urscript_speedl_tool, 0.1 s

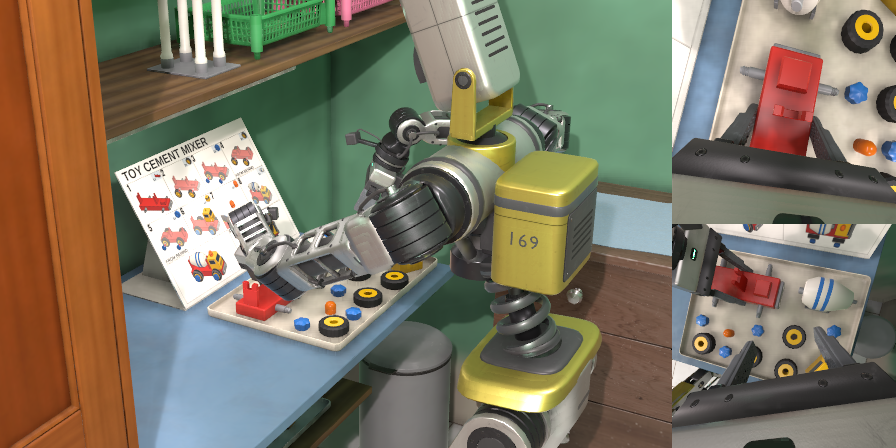R 37 764 1884, -45 89 3, 7 0 100, 80. L -122 891 1810, 25 87 43, 86 0 -51, 70. Base. Camera 913, -1 38 92, 100 1 0

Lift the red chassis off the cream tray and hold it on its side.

speedl(in_tool([0.000, 0.000, 0.000, 0.00, 0.00, 0.00]), a=5) # right
rq_move(70) # right
speedl(in_tool([0.049, 0.000, -0.087, 0.00, 0.00, 0.00]), a=5) # left
rq_move(117) # left
set_base([0.000, 0.000, 0.00])
